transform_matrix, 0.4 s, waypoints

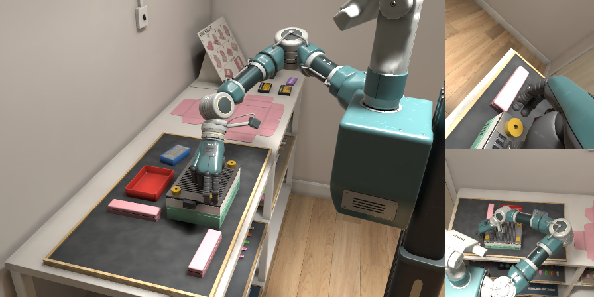R 404 25 115, -1 -1 -100, -23 97 -1, 41, tips 15 18 125, 23 74 126, 6 74 125, -10 40 62, -22 40 55. Base. Camera 20 855 743, 35 -81 -48, -91 -41 2
matrix: -0.973 -0.229 -0.012 0.404 -0.229 0.973 -0.012 0.025 0.014 -0.009 -1.000 0.115; gripper: 0.041; thumb: 0.015 0.018 0.125; index: 0.023 0.074 0.126; middle: 0.006 0.074 0.125; ring: -0.010 0.040 0.062; little: -0.022 0.040 0.055
base: 0.000 0.000 0.000

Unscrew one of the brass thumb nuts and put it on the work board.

matrix: -0.978 0.210 -0.006 0.406 0.210 0.978 -0.002 0.026 0.006 -0.004 -1.000 0.116; gripper: 0.040; thumb: 0.015 0.019 0.125; ring: -0.010 0.041 0.065; little: -0.022 0.040 0.059
